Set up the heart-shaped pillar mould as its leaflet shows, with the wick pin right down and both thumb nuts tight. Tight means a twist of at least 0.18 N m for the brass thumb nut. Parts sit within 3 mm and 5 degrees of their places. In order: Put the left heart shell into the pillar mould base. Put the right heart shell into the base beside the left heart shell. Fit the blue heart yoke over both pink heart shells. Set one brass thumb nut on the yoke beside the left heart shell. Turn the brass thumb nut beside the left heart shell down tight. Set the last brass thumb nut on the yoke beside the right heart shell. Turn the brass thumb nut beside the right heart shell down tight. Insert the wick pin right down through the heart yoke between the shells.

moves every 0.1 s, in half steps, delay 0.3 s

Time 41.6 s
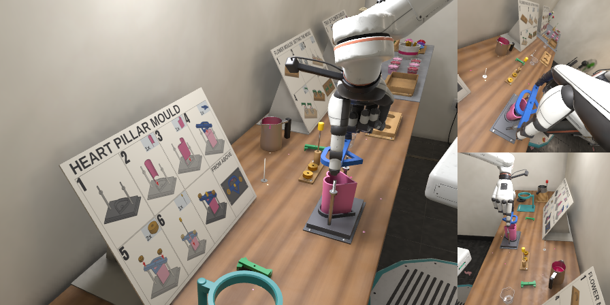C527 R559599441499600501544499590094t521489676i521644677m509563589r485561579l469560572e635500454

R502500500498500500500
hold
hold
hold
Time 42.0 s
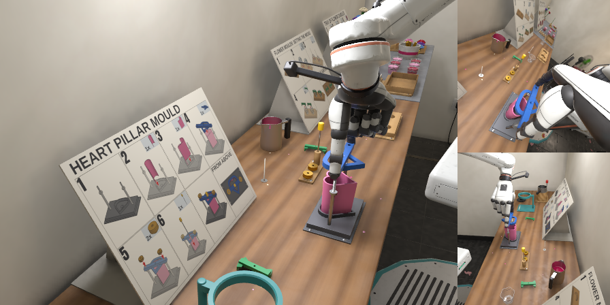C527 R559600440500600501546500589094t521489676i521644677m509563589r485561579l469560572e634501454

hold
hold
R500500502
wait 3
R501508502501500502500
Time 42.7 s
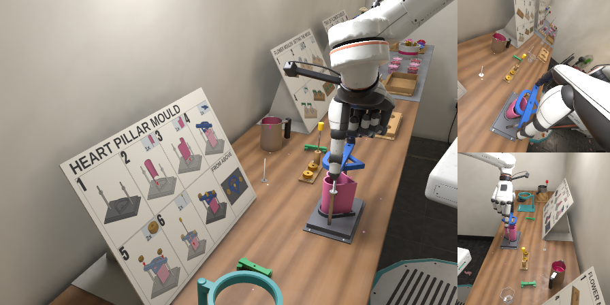C527 R559600440500600500546500589094t521489676i521644677m509563589r485561579l469560572e634501454

R500520500501500504500
R500522500
R502518500
R501520502
R501522502
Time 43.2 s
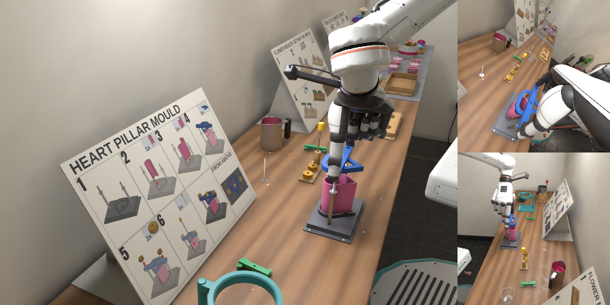C527 R559603440498600501546500589094t521489676i521644677m509563589r485561579l469560572e633501454

R501520502t503535504i501464504m500501500
R501516502
R501514502
R500512502
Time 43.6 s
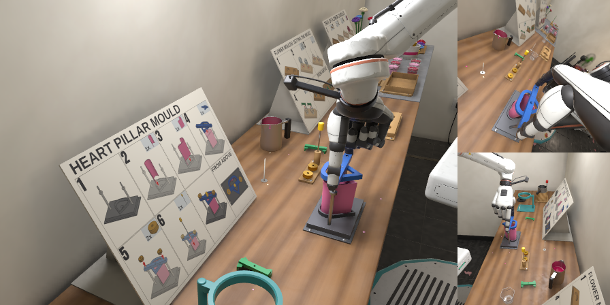C527 R559608440498600501546500589094t521489676i521644677m509563589r485561579l469560572e632502453

hold
hold
hold
R502500500t502527504i500473504
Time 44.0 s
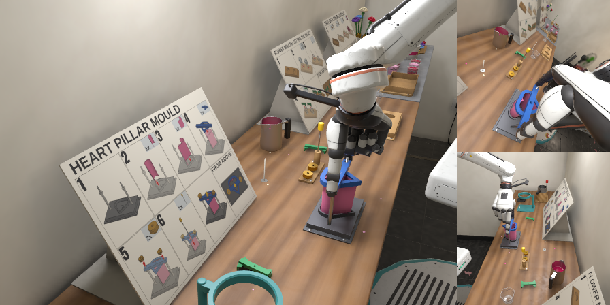C527 R559611440498600501546500589094t521489676i521644677m509564589r485561579l469560572e631503452

Rt501509502i500491502
Rt500499500i500501500
Rt500499500
Rt500499500i500501500
Rt500499500i500501500
Rt500497499i500504499m500499502r500499502l500499502
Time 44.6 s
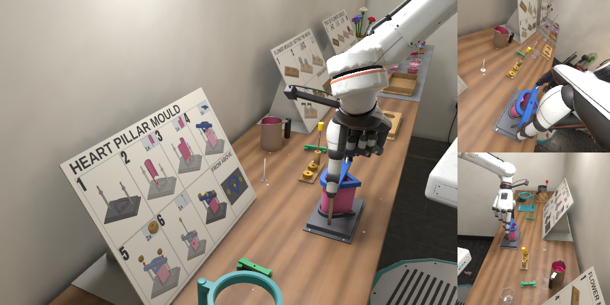C527 R559611440498600501546500589097t521486676i521646677m509564589r485561579l469560572e631503453

Ri501503499m500499508
Rt501499500i501501500m500497511r500497508l501497507
Rm500498510r500498506l502496506
Rm500500507l501498507
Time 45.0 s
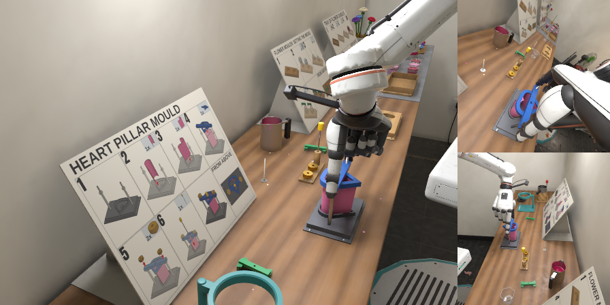C527 R559611440498600501546500589101t521484675i521649676m509563591r485560581l468559573e631503452

Rm500501504r500500503l501500505
R500494502m500501503r500500503l500501504
R500474502r500500503l501500503
R502454500r500500503
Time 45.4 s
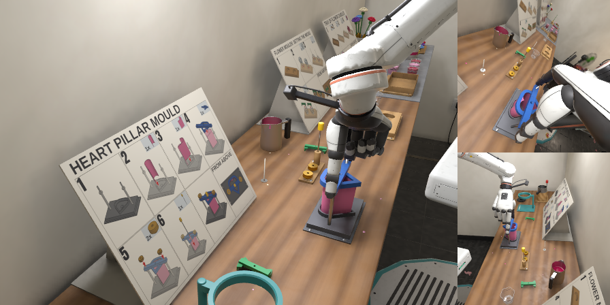C527 R559611440498600501546500589100t522484675i522648676m509562603r485558587l469555581e631503452

R502446500r500500503
R502454500
R500472500r500499502
R502492500
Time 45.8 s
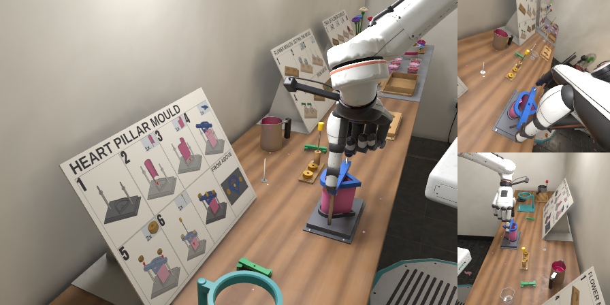C527 R559604440498600501546500589100t522484675i522648677m509562605r486558592l470555584e634501454

hold
hold
hold
Ri502501500m499499506
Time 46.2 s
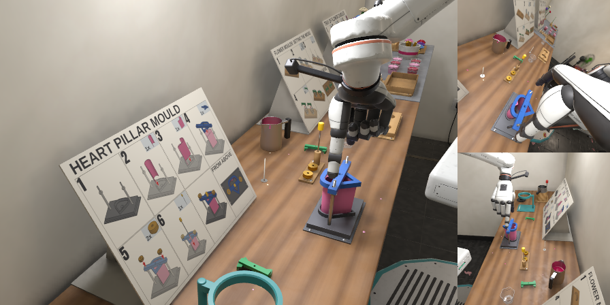C527 R559599440498600501546500589100t522484675i522648677m509562605r486557594l470555585e634500454

Ri506501500m498501528
Ri509501500m498530558
Ri509501500m500577561
Rm502573538
Rm502549511
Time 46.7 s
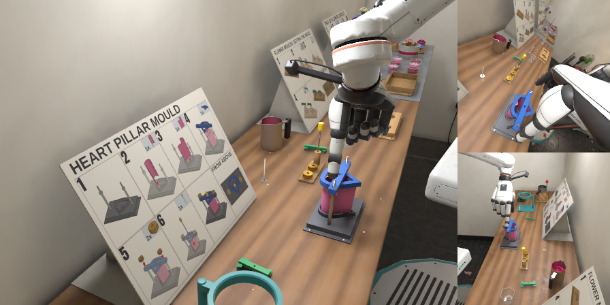C527 R559599440498600501546500589099t522484675i526646677m508561627r486557594l470555585e634501454

Rm501521500
hold
R501498502500502500500t500503501i501500500m500497499
R497504512500510500500t500508502i501495500m500489500
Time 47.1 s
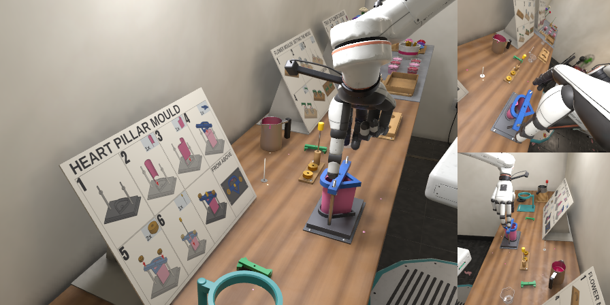C527 R559599440498600501546500589137t522484675i533644678m509642679r486557594l470555585e634501454

R494510523500520500500t500511501i501492499m500488500
R494514532500524500500t499512500m500488500
R494514532498526500500t499510500i500498498m500488500
R492514531499528498500t500511500i500495499m500488500
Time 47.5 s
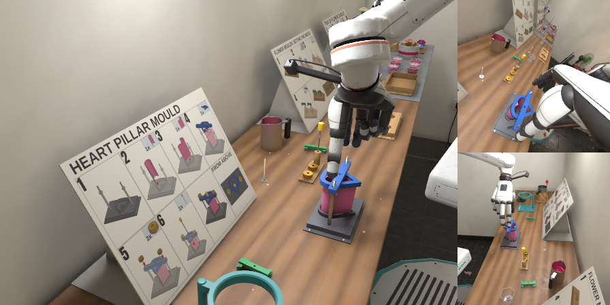C527 R558600442498600501551500586127t522490677i533637680m509639678r486557594l470555585e632501455

R492516535500530498500t500512500i500489500m500488500
R493516537500532498500t500511500i500489500m500488500
R493516537500532500500t500511500i500488500m500488500
R491516537498532500500t500510500i500489500m500488500
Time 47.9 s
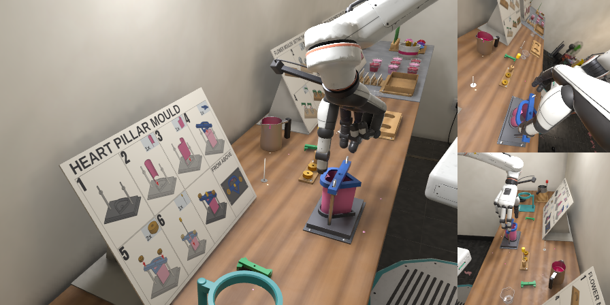C527 R556603449499600501568500573102t521505677i534631678m509624678r486557594l470555585e627504457

R491518537498530500500t500509500i500489500m500488500
R491516537500532498500t500509500i500488500m500488500
R493516535500532498500t500509500i500488500m500495500
R493516535500532500500t500510500i500487500m500495500
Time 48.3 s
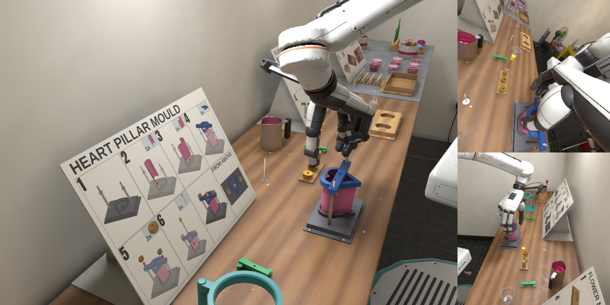C527 R554608457500600500584499555072t521519677i534615678m509608678r486557594l470555585e621507461

R493516537500530500500t500510500i500494500m500497500
R493516537500530498500t500499500i500499500m500499500
R493516535500530498500t500506499i499495499m500495499r500500498l500500499
R494516534500532500500t500502500i500497500m500499500r500501500l501500500
